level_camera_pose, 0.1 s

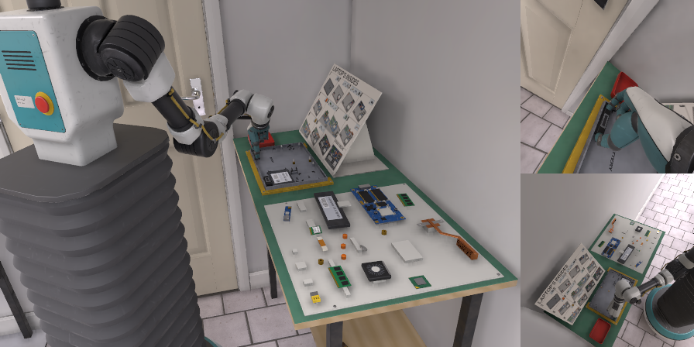R -61 617 1370, -1 100 -1, -17 1 98, 33, tips 14 14 124, 15 80 125, 6 45 63, -10 43 56, -22 42 51. Base. Camera 642, -3 46 89, 100 7 0
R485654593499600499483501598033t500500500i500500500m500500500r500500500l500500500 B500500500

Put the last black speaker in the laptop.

R485654592499600499483501598018t501512499i501489499l501499501
